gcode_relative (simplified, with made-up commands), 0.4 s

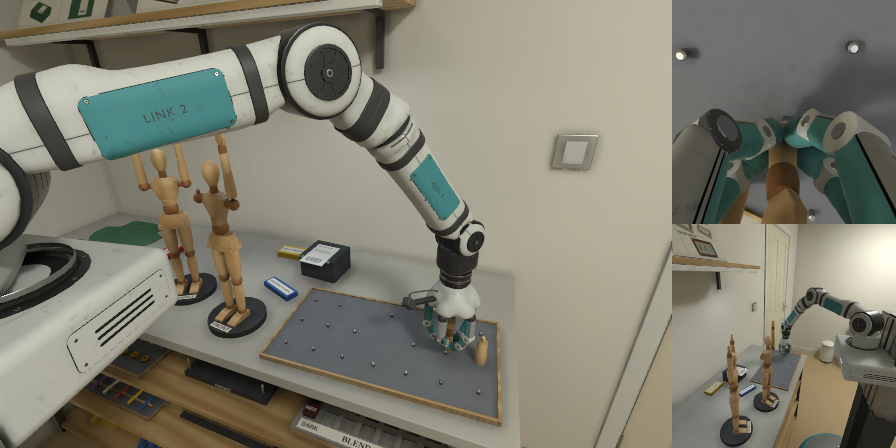R 496 -458 48, 0 0 -100, 92 -39 0, 12, tips 0 -14 147, 13 -4 146, 8 11 147, -9 12 146, -14 -5 147. Camera -141 -408 600, 88 26 -41, 26 -96 -4

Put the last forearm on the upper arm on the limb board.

G91 G1 X-7.3 Y-43.0 Z55.8 A0.0 B0.0 C0.0 S0.6
M100 (little) 0.0 1.0 -0.7
